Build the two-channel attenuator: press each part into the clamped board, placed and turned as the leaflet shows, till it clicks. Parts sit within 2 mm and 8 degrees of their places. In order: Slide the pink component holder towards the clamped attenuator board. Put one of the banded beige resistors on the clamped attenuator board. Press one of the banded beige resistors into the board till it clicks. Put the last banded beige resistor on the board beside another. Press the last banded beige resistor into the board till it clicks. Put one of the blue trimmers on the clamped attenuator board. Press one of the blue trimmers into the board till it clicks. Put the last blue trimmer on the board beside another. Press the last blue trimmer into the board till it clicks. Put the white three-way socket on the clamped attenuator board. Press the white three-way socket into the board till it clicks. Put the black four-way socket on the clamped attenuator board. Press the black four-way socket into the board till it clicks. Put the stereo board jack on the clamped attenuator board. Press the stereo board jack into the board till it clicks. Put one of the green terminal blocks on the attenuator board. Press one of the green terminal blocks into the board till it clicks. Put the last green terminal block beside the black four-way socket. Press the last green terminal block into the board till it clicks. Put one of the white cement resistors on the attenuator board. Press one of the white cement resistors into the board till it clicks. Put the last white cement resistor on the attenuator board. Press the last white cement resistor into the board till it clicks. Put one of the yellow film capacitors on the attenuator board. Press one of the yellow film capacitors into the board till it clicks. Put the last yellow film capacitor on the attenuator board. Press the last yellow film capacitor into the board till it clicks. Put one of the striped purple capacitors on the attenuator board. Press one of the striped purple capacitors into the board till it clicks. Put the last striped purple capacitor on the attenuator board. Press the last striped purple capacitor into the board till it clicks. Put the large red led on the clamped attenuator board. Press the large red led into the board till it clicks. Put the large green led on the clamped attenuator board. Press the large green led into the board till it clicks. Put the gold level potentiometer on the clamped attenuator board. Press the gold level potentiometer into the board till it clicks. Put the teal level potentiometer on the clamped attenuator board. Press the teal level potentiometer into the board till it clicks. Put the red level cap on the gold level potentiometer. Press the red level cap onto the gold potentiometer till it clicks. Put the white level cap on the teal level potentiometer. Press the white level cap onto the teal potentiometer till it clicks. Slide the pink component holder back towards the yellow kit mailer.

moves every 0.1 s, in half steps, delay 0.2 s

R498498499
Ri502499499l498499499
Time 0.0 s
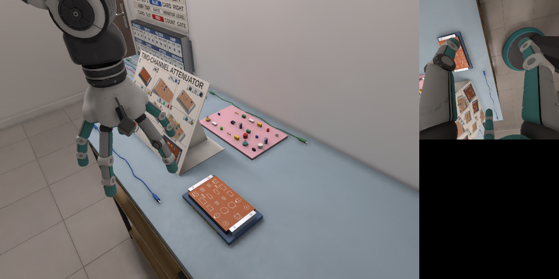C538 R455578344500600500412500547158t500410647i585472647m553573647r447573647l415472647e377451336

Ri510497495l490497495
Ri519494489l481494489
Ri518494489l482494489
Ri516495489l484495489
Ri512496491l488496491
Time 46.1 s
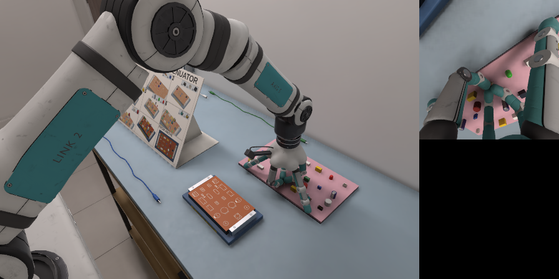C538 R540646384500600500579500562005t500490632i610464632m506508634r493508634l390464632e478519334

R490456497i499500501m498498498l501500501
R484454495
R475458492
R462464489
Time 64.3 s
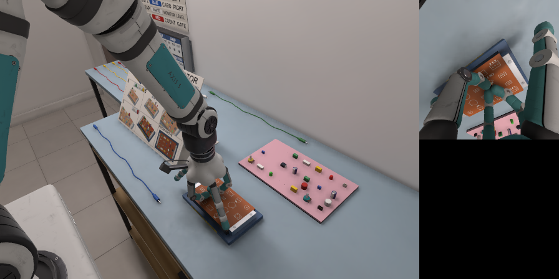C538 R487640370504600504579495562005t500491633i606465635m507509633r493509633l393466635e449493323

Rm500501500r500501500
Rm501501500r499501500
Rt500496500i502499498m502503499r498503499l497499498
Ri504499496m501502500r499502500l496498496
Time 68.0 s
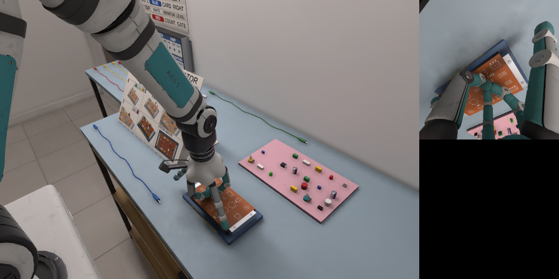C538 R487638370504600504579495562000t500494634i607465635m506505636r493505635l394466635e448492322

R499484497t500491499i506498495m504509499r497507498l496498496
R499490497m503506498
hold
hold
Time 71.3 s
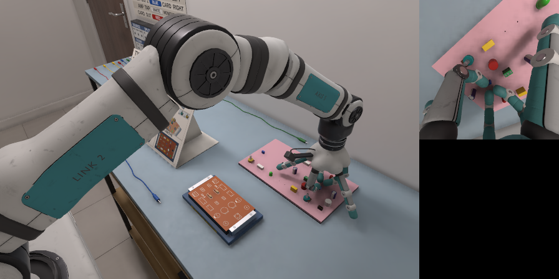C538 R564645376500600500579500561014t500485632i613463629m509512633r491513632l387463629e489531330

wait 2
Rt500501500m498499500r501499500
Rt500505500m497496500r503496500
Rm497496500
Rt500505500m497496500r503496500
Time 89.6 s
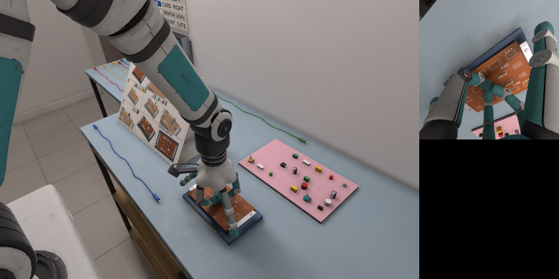C538 R492639364499600500578500563003t500491632i606465635m507506633r493507633l393465634e452493321

Rm498499499
Rt500501500m499500500r501500500
Rt500499500m500501500r500501500
Rr499501500
Rt500498500m501501500
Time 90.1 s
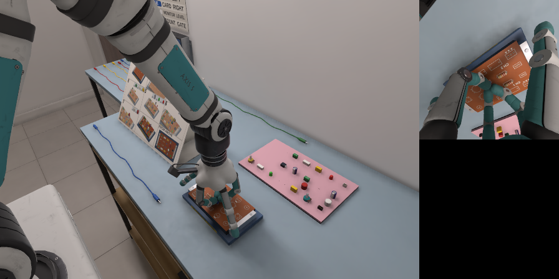C538 R492639364499600500578500563003t500491632i606465635m507506633r493507633l393465634e452493321

Rt500496500i502499498m502503500r499503500l498499498
Rt500496500i504499496m501504500r499504500l496499497
Ri505499496l495498496
Ri505499496
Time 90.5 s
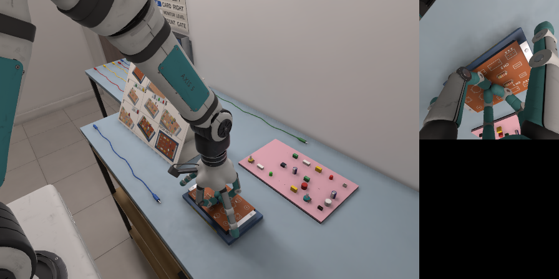C538 R492639364499600500578500563008t500488632i607465634m508508633r492509633l393465634e452493321

Rl498499498
hold
R499494497
R498490496l499500499
R498488496
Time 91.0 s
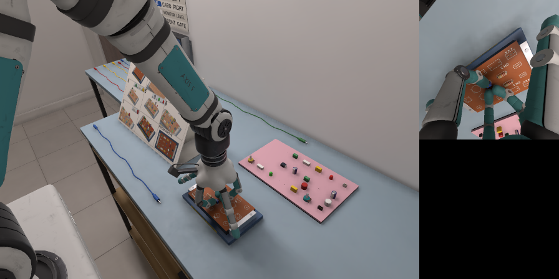C538 R492639364499600500578500563012t500486632i613464629m508511633r491512633l388463630e452493321

R498490496
hold
R499496497l498499498
Rt500502500m498498499r502498499
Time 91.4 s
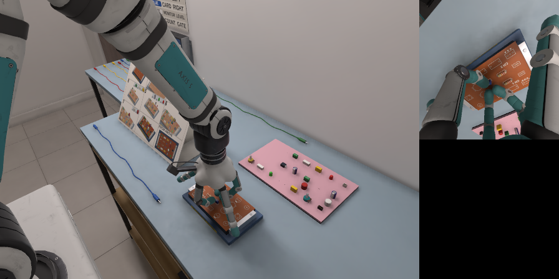C538 R492637363499600500578500563012t500486632i613464629m508511633r491512633l389464631e451492320

Rt500505500m497495499r503495499
Rl499500499
R501500498t500505500m497496500r503496500
Rt500505500m496496501r504496500
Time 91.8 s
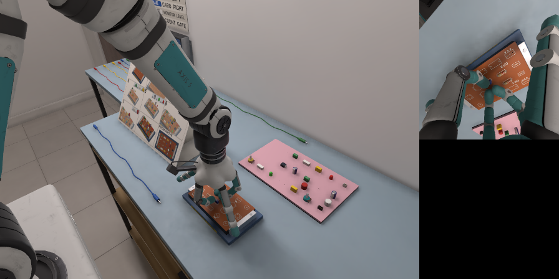C538 R492637363499600500578500563006t500489633i613464629m507509633r493509633l387463629e450492320

Rt500505500m495496502r505496501
Rt500501499m497499498r503499498
Rt500502498i498500501m496498497r504498497l500500499
Rt500503498i498501502m496497497r504497497l501500501
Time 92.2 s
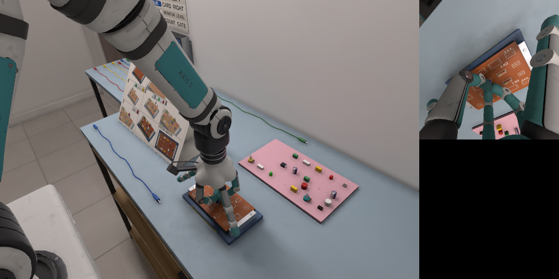C538 R492637364499600500578500563000t500494634i613464629m506505636r494506636l389464631e451492320

R499502497i498501502r504497498
R499508497
R499512497i500499500
R500514496r504498497l500501500
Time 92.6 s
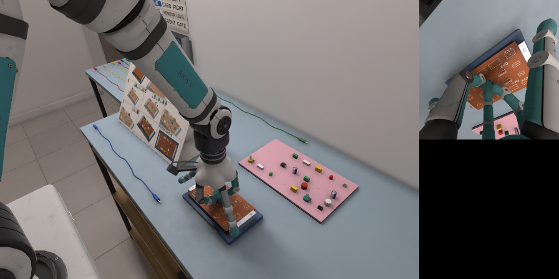C538 R492638364499600500578500563000t500494633i609465633m506505635r494506635l391464633e451493320

R499520495m497499498l501500500
R496524495t500502498r503499498
R497522494i500501500m496499500r504499499l502501502
Rl502501502
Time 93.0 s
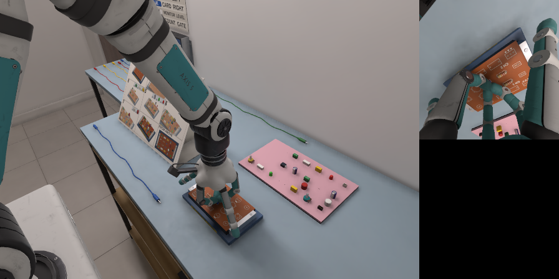C538 R492639364500600501578500563000t500494632i609464633m506504633r494505633l392465633e452493321

R497510494
R497498494i498500501l501500501
R497490494i497501502m496499500l501500500
R498484496
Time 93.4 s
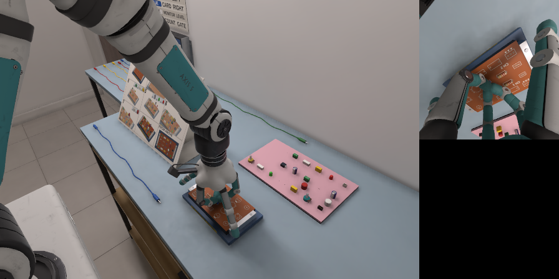C538 R492639364500600500578500563000t500493633i609465633m506504633r494505633l394466635e451493321

R499476497t500500499i501500499m498501498r502501498l499500499
R499476497t500495499i505498496m501505498r499505498l495498496
R499482497t500491500i506498495m503508498r497508499l494498495
R501488498t500492500i505498496r497507499l495498496
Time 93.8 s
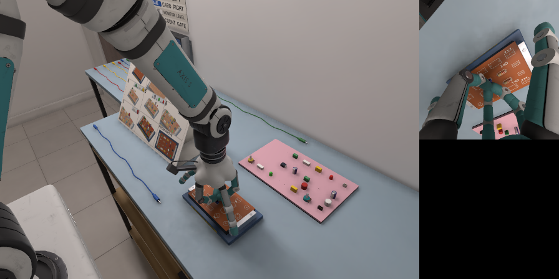C538 R492635363500600500578500563000t500493633i607466634m506505635r493506634l393465634e449491318

R501492498l497499497
hold
hold
hold
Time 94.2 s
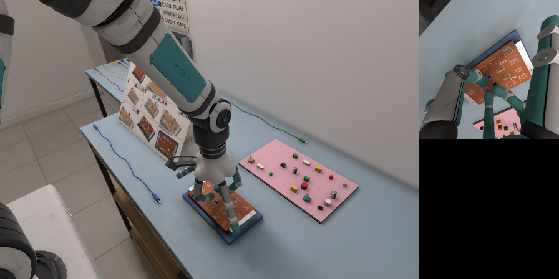C538 R492633363499600500578500563015t500485633i613463629m509512633r491513633l388463630e449491318

R514498499
R530498501
R548500505
R568500507t500501500r501499500
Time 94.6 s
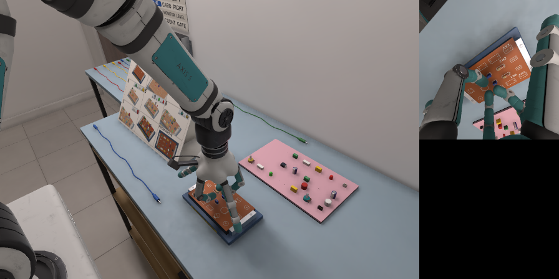C538 R495633364499600500578500563016t500484633i613463629m509513633r490513633l387463629e450491318

R587498510
R602498512
R612498515
R620498517499502497500
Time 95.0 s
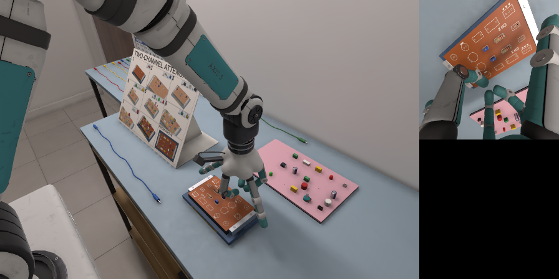C538 R514633367499600500578501563015t500485633i613463629m509513633r491512633l387463629e460497321

R623498517
R624498515
R624498515
R620500517
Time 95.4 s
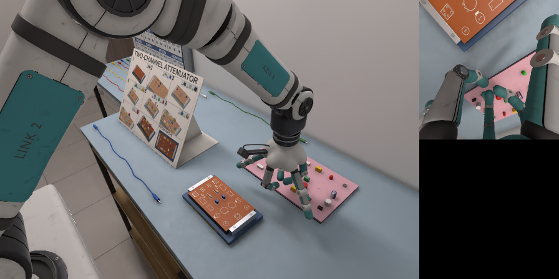C538 R541633371499600499579501562014t500485633i613463629m509513633r491512633l387463629e474509325

R612500515
R604502513
R590504513
R575508511
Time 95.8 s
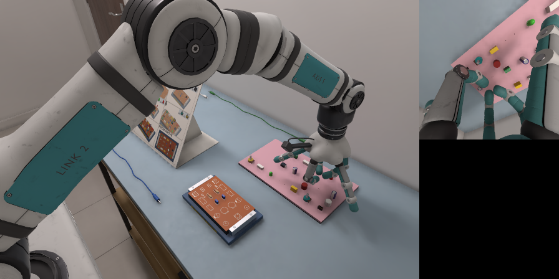C538 R566634374499600499578501562014t500485633i613463629m509513633r491512633l387463629e487527328

R559514509
R545518506
R527520502
R512516500
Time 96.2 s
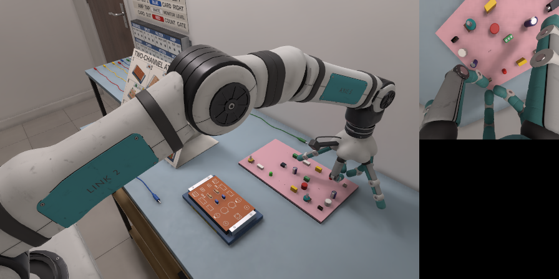C538 R580637377499600499579501562014t500485633i613463629m509513633r491512633l387463629e495544329

R503508499
hold
hold
hold
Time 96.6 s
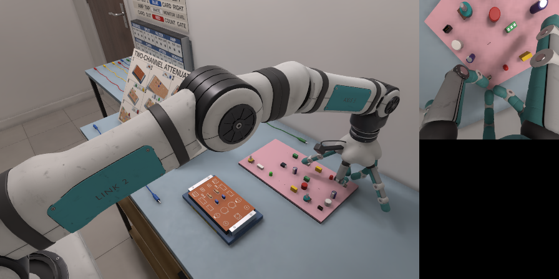C538 R582640377500600500579500562014t500485633i613463629m509513633r491512633l387463629e496548330

R498508499
R498518499500498500500
R498522499
R498518499
R498514499
